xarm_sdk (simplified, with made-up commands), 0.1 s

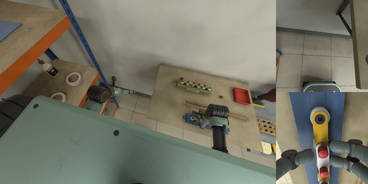R 388 -351 902, 9 -15 -99, 100 1 9, 20, tips 0 -19 129, 12 18 130, -12 18 131. L 393 204 1041, 60 -17 -78, -2 -98 20, 126, tips 0 75 145, 12 -74 147, -12 -74 147. Base. Camera 112 18 1633, 44 13 -89, 29 -96 0
right.set_servo_cartesian([388.1, -351.3, 902.4, 175.1, 8.5, 89.6])
right.set_gripper_position(133)
right.move_thumb(0.0, -19.0, 129.5)
right.move_index(11.5, 18.0, 130.4)
right.move_middle(-11.5, 17.7, 131.0)
left.set_servo_cartesian([393.1, 203.9, 1040.6, 165.6, -36.2, 7.5])
left.set_gripper_position(850)
left.move_thumb(0.0, 75.1, 145.4)
left.move_index(11.5, -74.1, 146.5)
left.move_middle(-11.5, -74.1, 146.5)
base.move(0.0, 0.0, 0.0)

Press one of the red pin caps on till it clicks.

right.set_servo_cartesian([387.9, -350.9, 904.6, 175.0, 8.5, 89.6])
right.set_gripper_position(138)
right.move_index(11.5, 18.6, 131.2)
right.move_middle(-11.5, 18.6, 131.0)
left.set_servo_cartesian([392.9, 204.2, 1040.6, 165.7, -36.1, 7.5])
base.move(0.2, -0.1, 0.0)
